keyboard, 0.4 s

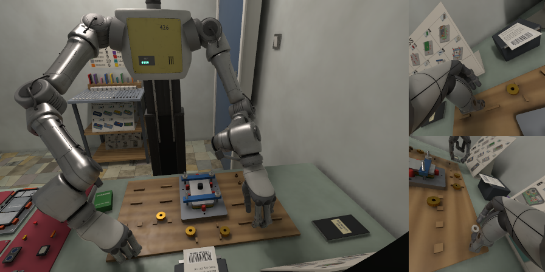R -207 528 354, 14 98 14, 89 -6 -45, 16, tips 16 28 122, 18 73 124, 7 47 80, -11 43 71. L 144 469 420, 0 100 0, -32 0 95, 35, tips 14 -25 134, 25 -75 136, 7 -76 135, -11 -44 71. Base. Camera 544, 0 45 89, 100 -1 0

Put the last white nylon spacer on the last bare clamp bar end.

R> x7 thumb 0 4 0 index 1 -5 0
